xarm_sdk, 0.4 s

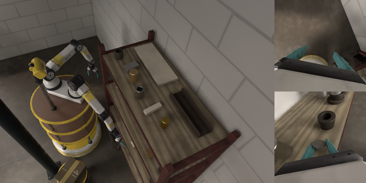R 3 -669 19, -13 -70 -71, -98 19 0, 45. L 590 -3 301, 0 0 -100, 0 -100 0, 110. Camera -874 -1013 2265, 58 17 -80, 33 -94 4
right.set_servo_cartesian([2.8, -668.9, 19.2, -179.9, -45.1, -100.9])
right.set_gripper_position(349)
left.set_servo_cartesian([590.4, -2.7, 300.8, -179.9, 0.1, 0.0])
left.set_gripper_position(850)

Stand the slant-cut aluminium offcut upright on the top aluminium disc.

right.set_servo_cartesian([3.6, -669.4, 22.9, -179.7, -45.1, -100.4])
right.set_gripper_position(303)
left.set_servo_cartesian([590.4, -2.8, 300.8, -180.0, 0.0, 0.0])
